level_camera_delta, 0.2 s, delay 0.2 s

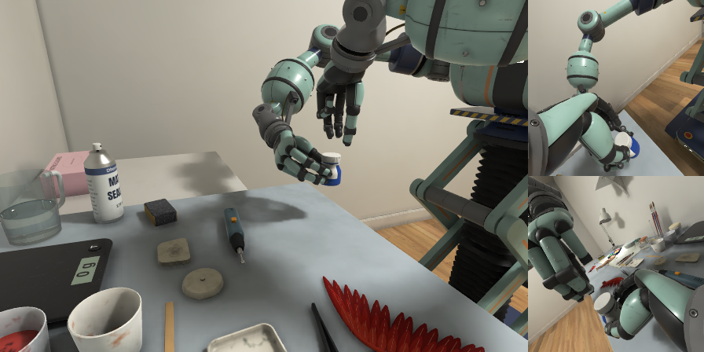R 122 187 548, 81 41 -42, -46 0 -89, 34, tips 14 20 125, 24 69 125, 6 70 125, -10 43 56. L 139 112 538, 3 100 3, 15 2 -99, 37, tips 18 -19 124, 23 -71 125, 6 -71 125, -10 -43 56. Camera 283, 0 34 94, 100 -1 0

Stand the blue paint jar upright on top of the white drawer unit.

R435502558500531500485t504530491i498487497m500488496r500500500 L514460469499468500522t498509500i500488500m500488500r500502509
